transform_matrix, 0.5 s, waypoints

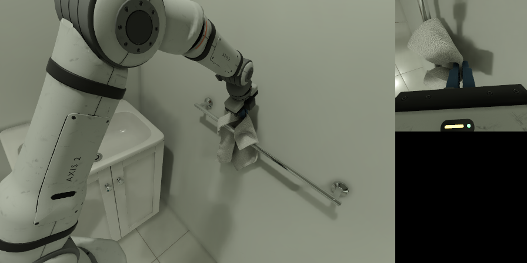R 554 -435 1152, 40 -40 -82, 58 -58 57, 5. Camera -71 -216 1532, 78 -9 -62, 2 -99 16
matrix: 0.709 0.580 0.401 0.554 0.706 -0.584 -0.402 -0.435 0.001 0.568 -0.823 1.152; gripper: 0.005

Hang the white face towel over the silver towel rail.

matrix: 0.709 0.602 0.368 0.506 0.705 -0.607 -0.366 -0.386 0.003 0.519 -0.855 1.141; gripper: 0.004
